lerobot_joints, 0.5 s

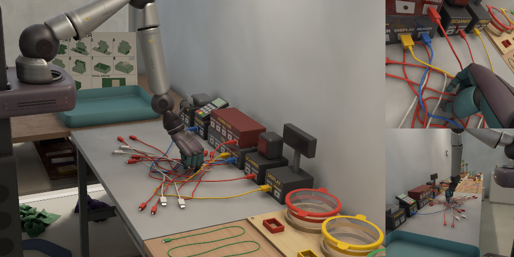R joints -4 67 -19 107 15 -16 42, 502 -140 16, 3 15 -99, 56 -82 -11, 10, tips 15 29 125, 15 65 125, 7 43 74, -10 40 66, -21 39 60. Torso joints 810. Base. Camera -226 -1654 799, 41 84 -36, 91 -42 4
{"j1.pos": -3.7, "j2.pos": 66.8, "j3.pos": -19.1, "j4.pos": 107.1, "j5.pos": 15.4, "j6.pos": -16.1, "j7.pos": 42.1, "grip.pos": 10, "thumb_x.pos": 14.6, "thumb_y.pos": 29.1, "thumb_z.pos": 124.6, "index_x.pos": 15.5, "index_y.pos": 64.7, "index_z.pos": 125.0, "middle_x.pos": 6.5, "middle_y.pos": 43.1, "middle_z.pos": 73.6, "ring_x.pos": -9.7, "ring_y.pos": 40.0, "ring_z.pos": 66.1, "little_x.pos": -21.0, "little_y.pos": 39.3, "little_z.pos": 59.7, "t1.pos": 810.4, "forward.pos": 0.0, "left.pos": 0.0, "turn_left.pos": 0.0}

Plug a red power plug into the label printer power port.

{"j1.pos": 10.5, "j2.pos": 63.1, "j3.pos": -1.6, "j4.pos": 106.1, "j5.pos": -3.5, "j6.pos": -31.2, "j7.pos": 39.5, "grip.pos": 11, "thumb_x.pos": 14.7, "thumb_y.pos": 29.1, "thumb_z.pos": 124.7, "index_x.pos": 14.4, "index_y.pos": 64.0, "index_z.pos": 126.0, "middle_x.pos": 6.2, "middle_y.pos": 43.2, "middle_z.pos": 72.9, "ring_x.pos": -9.8, "ring_y.pos": 40.0, "ring_z.pos": 65.8, "little_x.pos": -20.5, "little_y.pos": 38.7, "little_z.pos": 59.7, "t1.pos": 810.2, "forward.pos": 0.0, "left.pos": 0.0, "turn_left.pos": 0.0}
